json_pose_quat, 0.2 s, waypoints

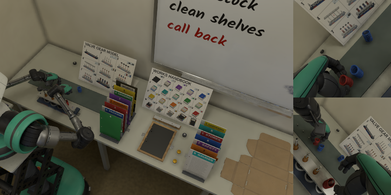R 441 -17 153, 1 0 -100, 95 31 1, 38, tips 15 20 125, 24 73 125, 6 73 126, -10 42 58, -22 41 53. L 543 170 45, 1 0 -100, -97 23 0, 25, tips 15 -26 125, 24 -66 125, 6 -66 125, -10 -40 66, -22 -39 59. Base. Camera -273 -937 1576, 54 25 -80, 46 -89 3
{"right": {"position": [0.441, -0.017, 0.153], "rotation": [0.003, 0.587, 0.810, 0.005], "gripper": 0.038, "thumb": [0.015, 0.020, 0.125], "index": [0.024, 0.073, 0.125], "middle": [0.006, 0.073, 0.126], "ring": [-0.010, 0.042, 0.058], "little": [-0.022, 0.041, 0.053]}, "left": {"position": [0.543, 0.170, 0.045], "rotation": [0.004, -0.621, 0.784, 0.000], "gripper": 0.025, "thumb": [0.015, -0.026, 0.125], "index": [0.024, -0.066, 0.125], "middle": [0.006, -0.066, 0.125], "ring": [-0.010, -0.040, 0.066], "little": [-0.022, -0.039, 0.059]}, "base": [0.000, 0.000, 0.000]}

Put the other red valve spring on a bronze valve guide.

{"right": {"position": [0.472, -0.022, 0.155], "rotation": [0.000, 0.558, 0.830, 0.002], "gripper": 0.046, "thumb": [0.015, 0.016, 0.125], "index": [0.024, 0.077, 0.125], "middle": [0.006, 0.077, 0.126], "ring": [-0.010, 0.040, 0.063], "little": [-0.021, 0.040, 0.055]}, "left": {"rotation": [-0.002, -0.620, 0.785, -0.003], "gripper": 0.007, "thumb": [0.015, -0.031, 0.125], "index": [0.024, -0.061, 0.125], "middle": [0.006, -0.061, 0.125], "little": [-0.021, -0.039, 0.059]}, "base": [0.000, 0.000, -0.001]}
